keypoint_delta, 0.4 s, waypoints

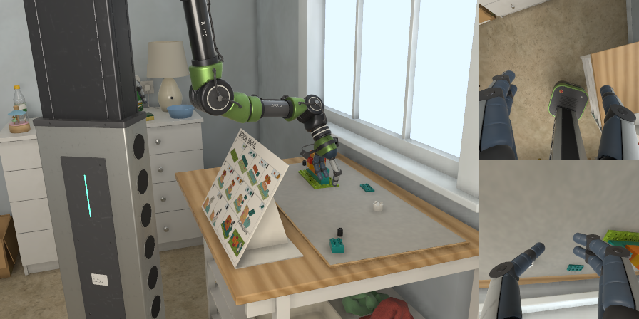R 270 526 1423, 15 97 17, -43 -10 90, 43, tips 0 -31 146, 12 30 146, -12 29 147. L -449 302 1764, -5 98 20, 100 6 -6, 126, tips 0 75 145, 12 -74 147, -12 -74 147. Base. Camera 634, -1 30 95, 100 4 0

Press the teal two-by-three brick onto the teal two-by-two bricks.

R491508378443503469553505459t500501500i500500500m500500500 L500500499 B500500500
